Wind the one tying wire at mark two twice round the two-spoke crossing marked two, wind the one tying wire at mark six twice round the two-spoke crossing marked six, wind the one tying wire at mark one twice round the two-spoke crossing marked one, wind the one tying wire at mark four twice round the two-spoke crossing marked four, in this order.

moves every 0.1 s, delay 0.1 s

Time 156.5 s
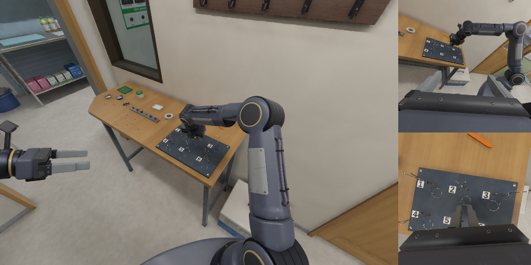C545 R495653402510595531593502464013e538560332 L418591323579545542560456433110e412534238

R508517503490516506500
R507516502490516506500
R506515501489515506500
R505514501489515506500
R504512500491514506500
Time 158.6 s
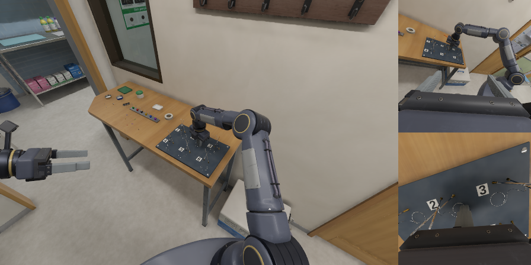C545 R499670403500600500569500428000e539579344 L417591323579545542560456433110e412534238

R503471493508497494500
R505469490511496491500
R507472488512496490500
R508478486511496489500
R509482485511496489500
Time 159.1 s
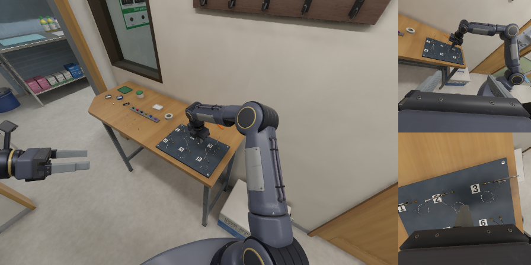C545 R501658400512598515573501432000e539566337 L418591323579545542560456433110e412534238

R509486486511496490500
R508488486510496491500
R506492489507498494500
R503496495503499497500
hold
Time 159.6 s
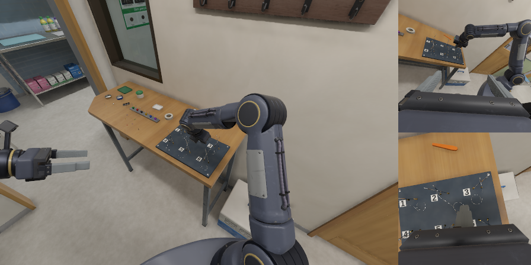C545 R505651394526591533578501437000e536555328 L418591323579545542560456433110e412534238

hold
hold
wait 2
R501499498
hold
hold
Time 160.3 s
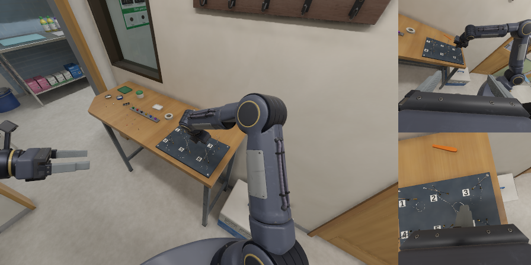C545 R505651393527591533578500437000e535555327 L418591323579545542560456433110e412534238

R503499500
R514499505
R527499514500499500500
R534499528501496499500
R534498540501493499500
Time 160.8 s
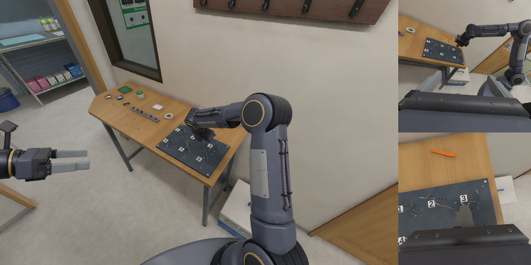C545 R512651397526591533578500438000e538554328 L418591323579545542560456433110e412534238

R532498547502490499500
R527498551502489499500e517523518
R512499554503488499500
R494499555503487499500
R476499551503486499500
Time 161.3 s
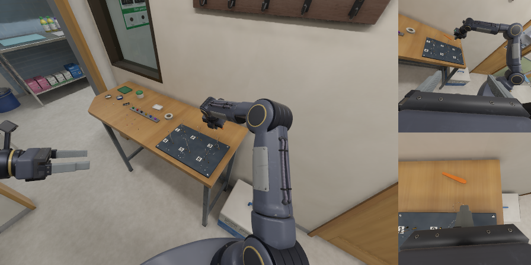C545 R523651423521589540588500453000e545564335 L417591323579545542560456433110e412534238

R463498546503486499500
R452498533503487499500
R445498521503489498500
R442498506502491498500
R442499493501493498500
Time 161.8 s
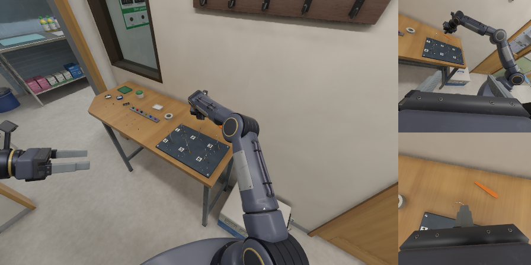C545 R505650441514587547596499472000e532583344 L418591323579545542560456433110e412534238

R451498476499497497500
R460499461498500495500
R466498453498502495500e483479487
R471499449497503495500e486479486
R484499446497503495500e495473485
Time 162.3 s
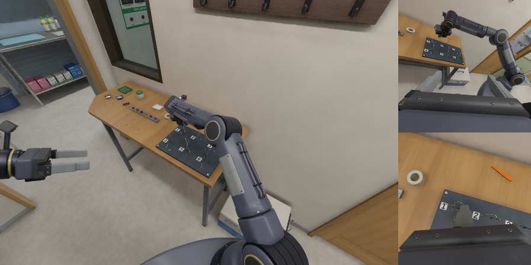C545 R480650426519587546597491476000e517581340 L418591323579545542560456433110e412534238

R501499445497502496500
R523499451497501499500
R538500457497500501500
R548500466497499504500
R552500472498499506500
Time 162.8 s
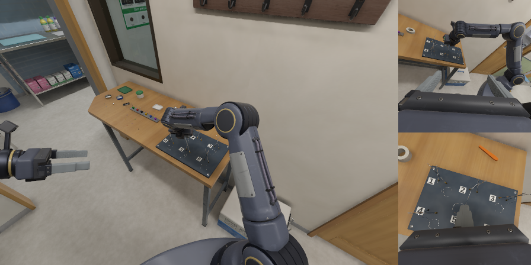C545 R484650403523588542596487475000e523563332 L418591323579545542560456433110e412534238

R555500486499499507500
R557501500500499506500
R552502519500499505500
R544502533501499504500e531510507
R537501543502500503500e523518514
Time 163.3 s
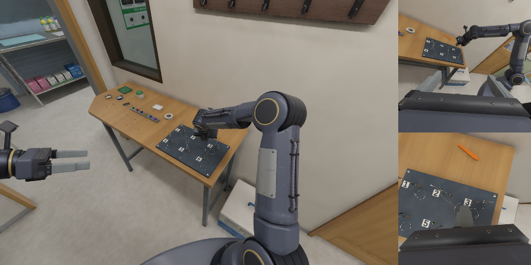C545 R512651401512590541597497477000e545553326 L417591323579545542560456433110e412534238

R530501548503501502500e514523518
R514500553503501501500
R496500554503500500500
R478500551503499499500
R465500544503499499500
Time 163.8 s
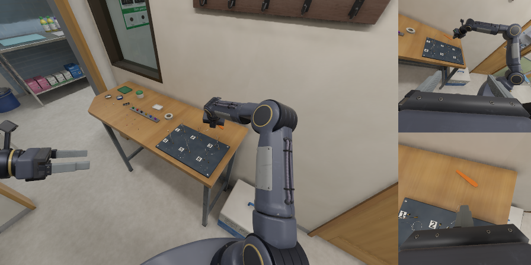C545 R520651427510589545597500477000e549566336 L417591323579545542560456433110e412534238

R453499532503499499500
R446499520503499498500
R443499505502499498500
R443500491500500497500
R449499475499501496500
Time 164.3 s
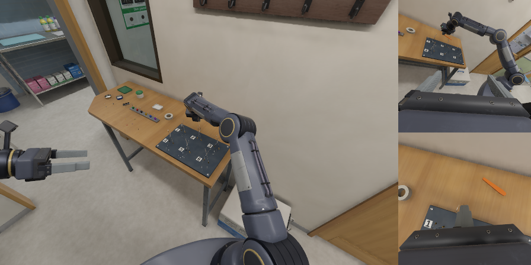C545 R496652438512587548598498478000e529583344 L418591323579545542560456433110e412534238

R458500463499502495500e473492490
R472499452498503494500
R486500446497503494500
R504499445496502496500
R519500447496501498500
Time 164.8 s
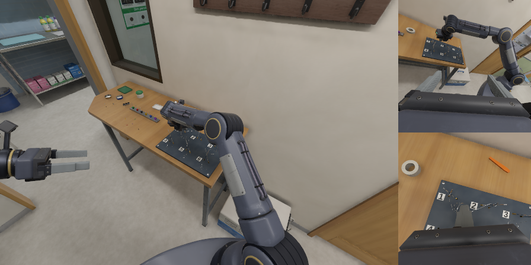C545 R480652417522587544596488475000e517576338 L418591323579545542560456433110e412534238

R536500455497500501500
R546500465498499504500e544466486
R554500481499499507500
R555500495499498508500
R554500512500499507500
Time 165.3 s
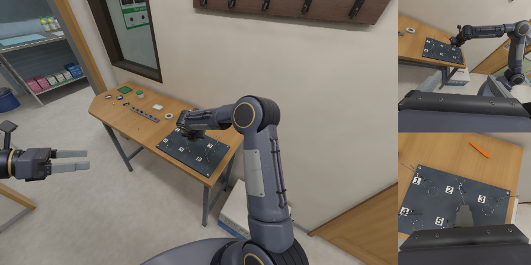C545 R499652400517589542597493476000e534558330 L418591323579545542560456433110e412534238

R548500524501499505500
R535500531502500503500
R522499529502500502500
R510499518
R505499507
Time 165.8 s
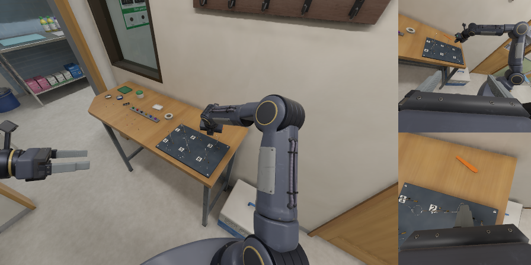C545 R517653411510590543597500478000e548558331 L417591323579545542560456433110e412534238

R501499500
hold
R500499499500500500534
hold
hold
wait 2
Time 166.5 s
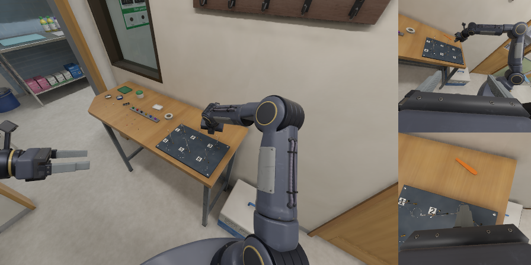C545 R518653413510590543597500478001e549559331 L418591323579545542560456433110e412534238

hold
hold
hold
R500498499
R500491497
R499481495
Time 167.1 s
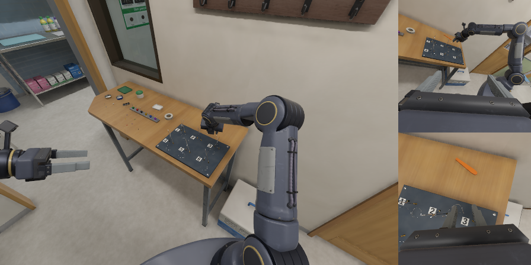C545 R518652413510590543597500478034e549559331 L418591323579545542560456433110e412534238

R499470496
R500466498
R501475499
R501489499
hold
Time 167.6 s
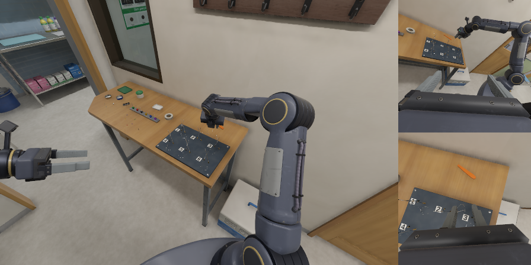C545 R518640412510589544597500478034e551554327 L418591323579545542560456433110e412534238

hold
R499492490500500500479e504496495
R496484480499500500500
R493479465498499500500
R489482454496498501500
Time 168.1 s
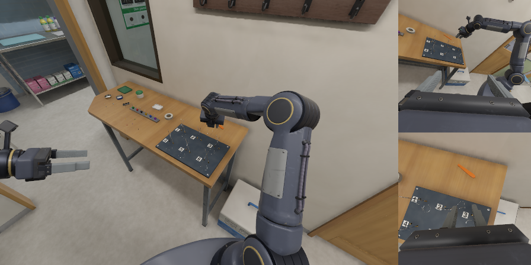C545 R517637409510590543597500478034e552552324 L418591323579545542560456433110e412534238

R487489447496498501500
R488498446495500501500
R490507450494503502500
R492513459493507503500
R494516468492512504500
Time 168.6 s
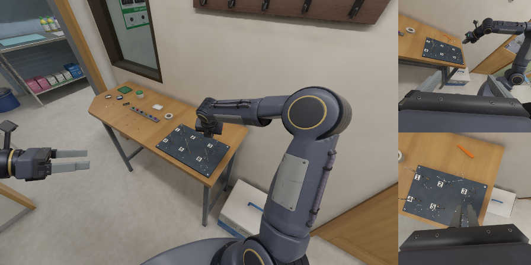C545 R511633384508593537598500478013e554542312 L417591323579545542560456433110e412534238

R496518472491516505500
R497520476491517505500
R497523478491517505500
R497527480491517506500e498509515
R498531483490518506500
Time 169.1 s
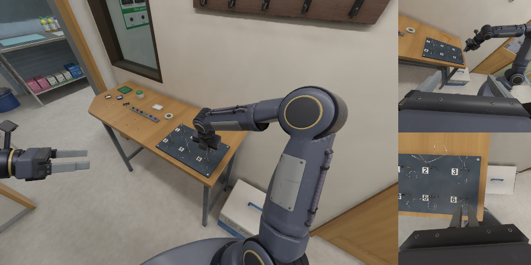C545 R509641371508597523590503457013e552543313 L417591323579545542560456433110e412534238

R499534486491517505500
R500537489491517505500
R500533492493514505500
R501529496494511504500
R500522498497506502500
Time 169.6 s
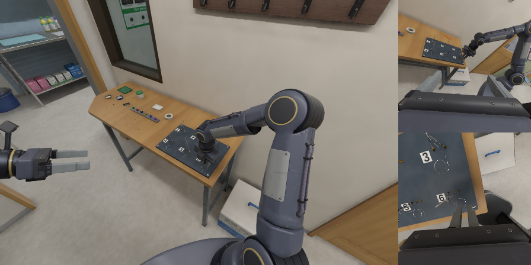C545 R508661364502600503571501429013e550550323 L417591323579545542560456433110e412534238

R501519499
R501514499
R501510499
hold
hold
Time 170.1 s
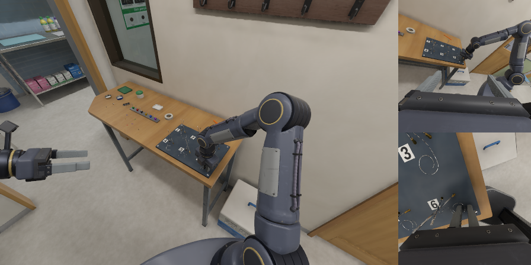C545 R508670363501600500567500425013e548555327 L418591323579545542560456433110e412534238

hold
R500502499500500500487
hold
hold
hold
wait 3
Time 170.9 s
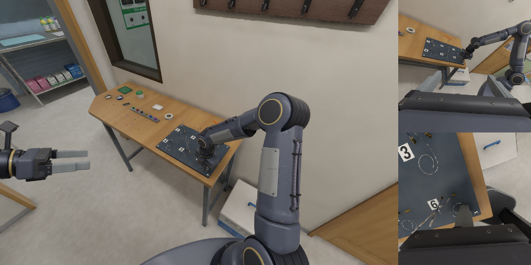C545 R507670364501600501567500425000e548555328 L417591323579545542560456433110e412534239

hold
R501498499
R501490499501499499500
R503479496504497496500
R506468491509495492500e498477475
R509465486512493489500
R511470482513493488500
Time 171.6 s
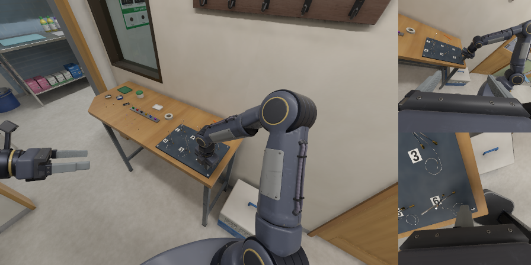C545 R509663362506600506569500428000e548549322 L418591323579545542560456433110e412534238

R513477481512493489500
R512483482510494490500
R509489487507495492500
R505495493
hold
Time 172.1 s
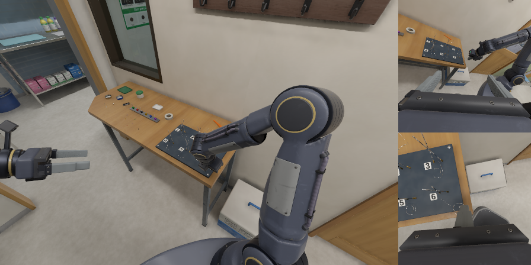C545 R514651354522594527577500437000e546539308 L418591323579545542560456433110e412534239

hold
hold
R515500504
R530500510501498500500
R540499522501496500500
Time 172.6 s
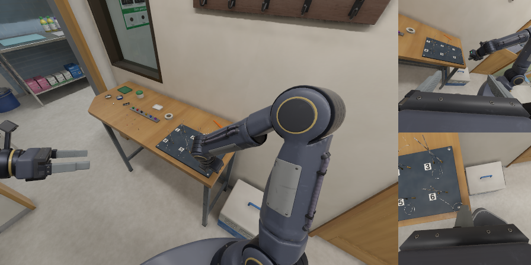C545 R516651354523593527578500437000e547539308 L418591323579545542560456433110e412534238

R540498534501494499500
R533498546502492499500
R521499552502490499500
R505499554503488498500
R490498554503487498500
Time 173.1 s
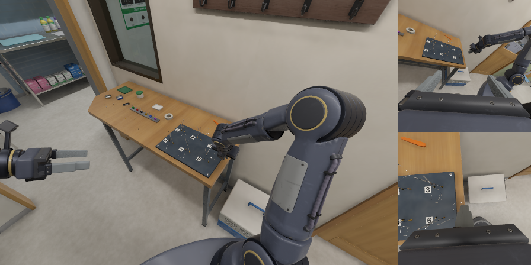C545 R533651373520593532585500447000e554541310 L417591323579545542560456433110e412534238

R471498548503486499500
R458498540503486499500
R450499533502486499500e481519525
R447498527502487499500e479519523
R446499515502490498500
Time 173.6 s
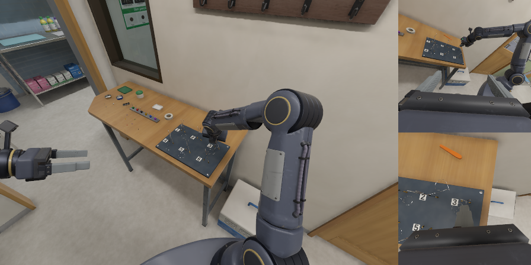C545 R518651396514591539595499468000e548550323 L418591323579545542560456433110e412534238

R447499499501494498500
R451499478499497497500
R459498461498500495500
R466499451498501494500
R471499448498502494500
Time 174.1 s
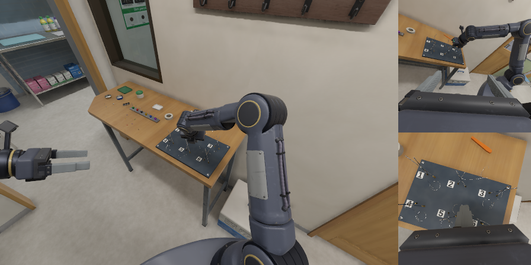C545 R493650393515590540597494478000e533553326 L418591323579545542560456433110e412534238

R487500447497502496500e489490487
R503500446496501497500
R522499449497501499500
R535499454497500501500
R547500465497500504500
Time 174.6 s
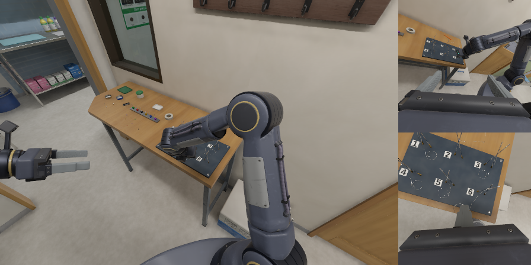C545 R489651366522591536596486476000e529546317 L418591323579545542560456433110e412534238

R554500476498499506500
R557501490499499507500
R556501502500500507500
R553502517501501505500
R549501529502501504500
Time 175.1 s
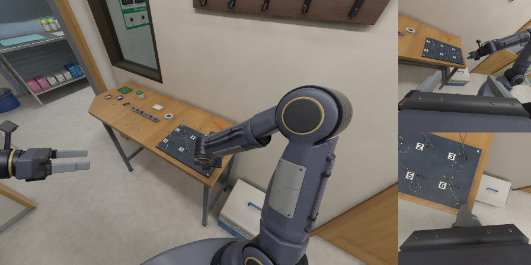C545 R514651357513593534597495478000e550538306 L417591323579545542560456433110e412534239

R538501541502501503500
R528501550503501501500
R511501554503501500500
R496500555503500500500e495519531
R477499549503499499500e487520532
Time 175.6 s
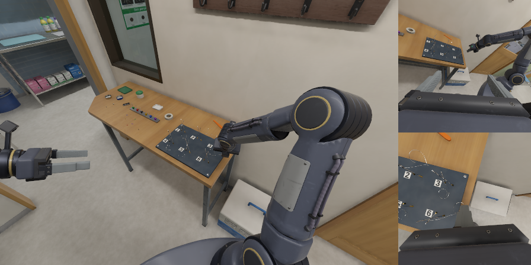C545 R531652378509592538597500476000e557542310 L417591323579545542560456433110e412534239

R462499540503498499500
R450499533503498499500
R447500526502499499500
R445500510501499498500
R446500493501500497500
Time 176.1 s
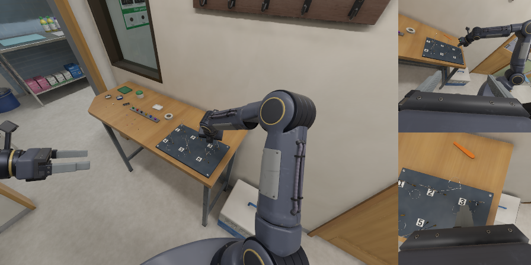C545 R513652398510591541598499478000e546552325 L418591323579545542560456433110e412534238

R452499475500500496500
R459499462499501495500
R472500450497502494500
R485500445497502494500e485491486
R504500444496502495500
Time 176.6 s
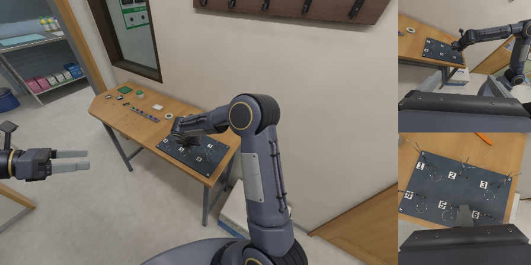C545 R490652386517590539597491477000e529552323 L418591323579545542560456433110e412534238

R520500446496501498500
R536500455497500502500
R546501465498499504500
R553501482499499506500
R554501496500499507500
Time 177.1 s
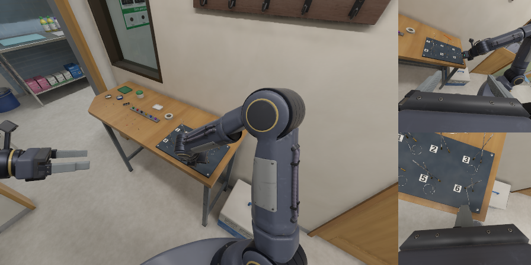C545 R501652362519592535597489477000e537542313 L418591323579545542560456433110e412534238

R554500512501500507500
R548500525501501506500
R535500531501501503500
R522499530
R510499518501500500500
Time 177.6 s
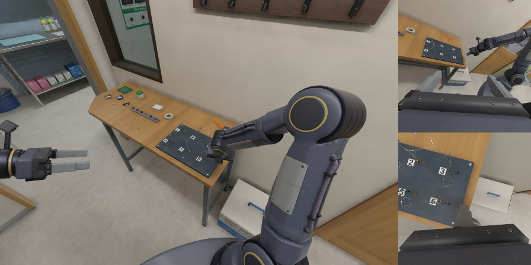C545 R525653369509593536597499477000e553540308 L417591323579545542560456433110e412534238

R504499507
hold
hold
R500499499501500500534
hold
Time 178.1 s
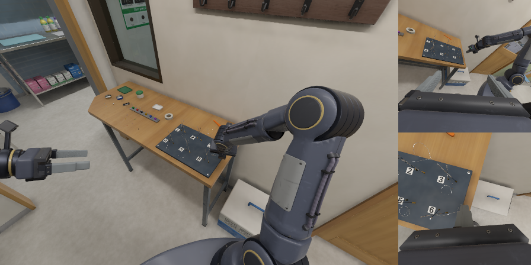C545 R527653374509592537597500477000e554541310 L418591323579545542560456433110e412534238

R501499499500500500500
hold
hold
hold
hold
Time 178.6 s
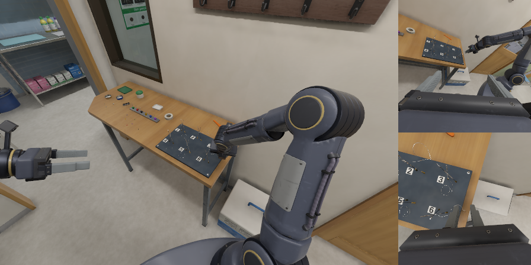C545 R528653373509592537597500477033e554541309 L417591323579545542560456433110e412534238

hold
R500498499
R500491498
R499482496
R499471497
R500465498
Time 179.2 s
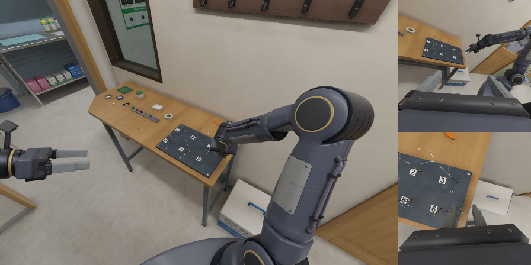C545 R527649373509592537597500477034e556540307 L417591323579545542560456433110e412534238

R501475499
hold
hold
hold
R496497503501504503517
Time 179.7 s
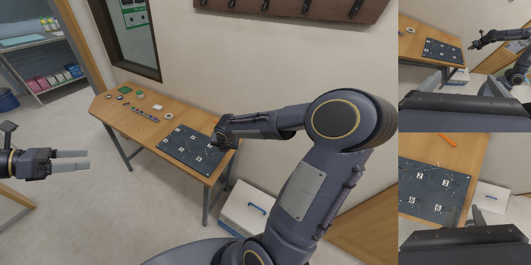C545 R527640373509592537597500477034e558537301 L417591323579545542560456433110e412534238

R491494508501508506500
R484492514501511509500
R479492518501512512500
R475493522501513515500
R474495523501513516500
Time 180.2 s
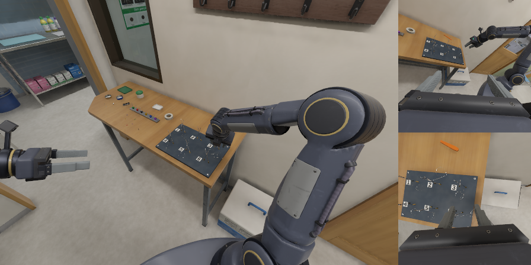C545 R520637379502593538591514462051e557538304 L417591323579545542560456433110e412534238

R472497526500513517500
R470499527500512517500
R467502529499513515500e490516527
R465505530498514513500
R465509530494515508500
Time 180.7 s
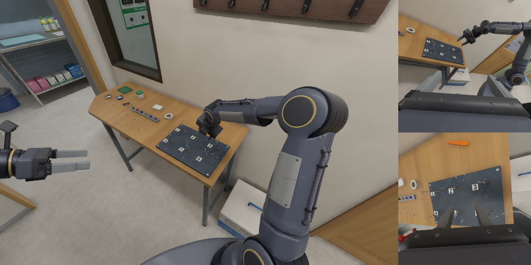C545 R504637393485591538573536442051e553544314 L417591323579545542560456433110e412534238

R467511528490515503500
R470514526488515500500
R472517524487515500500
R474521521488515499500
R477525519488515498500
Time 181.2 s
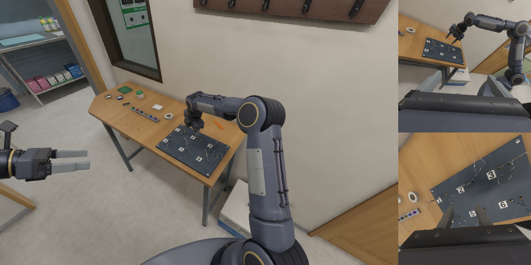C545 R488645408490597523552525418051e537558331 L418591323579545542560456433110e412534238

R481528516489512497500
R485532514489508496500
R490532509490505496500
R494531505491502496500
R498525502
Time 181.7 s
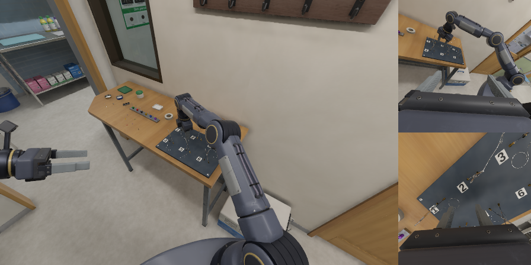C545 R480660414499600504539504408051e518587343 L418591323579545542560456433110e412534238

R500518500498500499500
R502508500
hold
hold
hold
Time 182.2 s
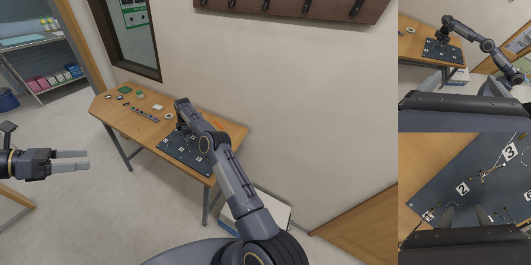C545 R479667415501600500539500408051e513601344 L418591323579545542560456433110e412534238

hold
hold
hold
R502499498
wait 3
R500503499500501500500
R500506499500503500500
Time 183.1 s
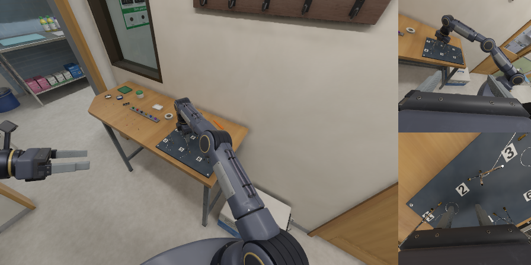C545 R479667415501600500539500408051e513600344 L418591323579545542560456433110e412534238

R500507499
R501505499
R501503499
hold
hold
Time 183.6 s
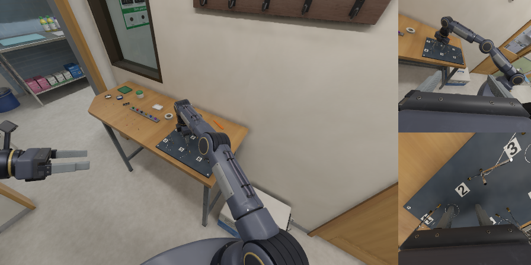C545 R479670415501600500536500407051e512603345 L418591323579545542560456433110e412534238

hold
R502501498500500500460
R502501498500500500460
R502501498500500500460
hold
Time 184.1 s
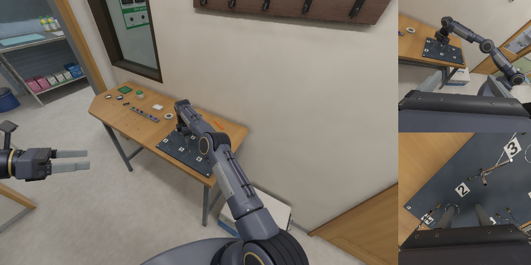C545 R479670415500600500536500407051e513602345 L418591323579545542560456433110e412534238

R501501499500500500460
R501501499500500500468
hold
hold
hold
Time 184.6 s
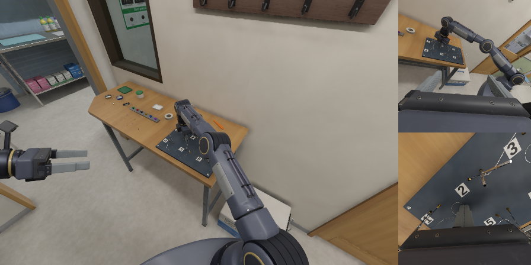C545 R479670415500600500536500407000e513602345 L418591323579545542560456433110e412534238

hold
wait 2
R501494499501498499500
R502487499502496497500
R503479499504492495500
R505475498506488493500
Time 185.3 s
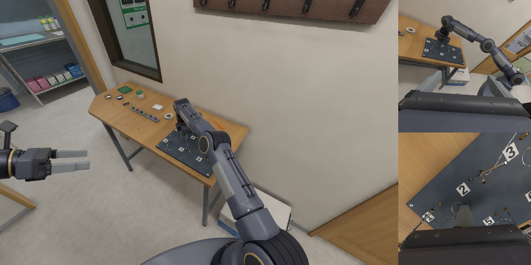C545 R479667415503600502540501408000e513600344 L418591323579545542560456433110e412534238

R506477498507486492500
R507480499507486491500
R507484499507486491500
R507486499507487492500
R508488498507487492500
